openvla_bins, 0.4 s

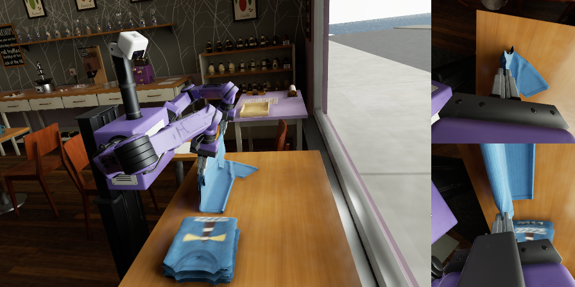R -54 99 1085, -15 91 40, 97 21 -13, 4. L 34 -61 1477, -15 90 40, 97 21 -12, 4. Base. Camera 1444, -11 -93 -35

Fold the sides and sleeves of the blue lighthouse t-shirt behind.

141 135 128 131 124 138 0 141 136 128 130 124 139 0 128 128 128
